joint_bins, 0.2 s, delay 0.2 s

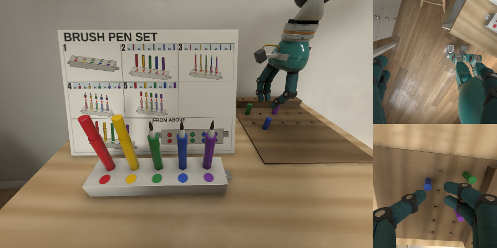R joints 59 85 -63 105 87 -74 49, 413 -398 101, 2 -1 -100, 97 -24 2, 25, tips 0 -21 146, 12 21 146, -12 21 147. L joints 6 129 22 107 -47 94 -60, 313 357 419, 0 -1 -100, 1 -100 1, 126, tips 0 75 145, 12 -74 147, -12 -74 147. Torso joints 486. Base. Head -24 37. Camera 188 -36 278, 73 -33 -60, -41 -91 0

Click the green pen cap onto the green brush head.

128 117 127 111 126 130 121 50 128 128 128 128 128 128 128 128 128 128 128 128 128 128 128 128 255 128 128 128 128 128 128 128 128 128 128 128 128 128 128 128
